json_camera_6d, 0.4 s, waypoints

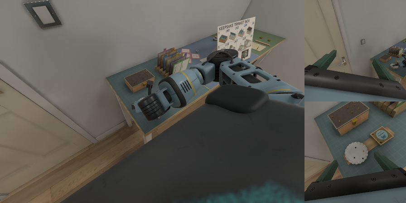R -33 9 564, -14 -4 99, 98 -18 13, 110. L -492 86 -88, -9 -75 65, 92 19 35, 110. Base. Head -34 53. Camera 533, 0 -61 -80
{"right": {"position": [-0.033, 0.009, 0.564], "rotation": [-0.170, -0.983, -0.064, 0.975, -0.177, 0.131], "gripper": 0.110}, "left": {"position": [-0.492, 0.086, -0.088], "rotation": [0.383, -0.634, -0.672, 0.919, 0.188, 0.347], "gripper": 0.110}, "base": [0.000, 0.000, 0.000], "head": [-0.599, 0.920]}

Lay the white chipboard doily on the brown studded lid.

{"right": {"position": [-0.040, 0.005, 0.635], "rotation": [-0.184, -0.981, -0.057, 0.971, -0.190, 0.143], "gripper": 0.110}, "left": {"position": [-0.491, 0.086, -0.088], "rotation": [0.384, -0.634, -0.672, 0.919, 0.188, 0.347], "gripper": 0.110}, "base": [0.000, 0.000, 0.000], "head": [-0.598, 0.920]}
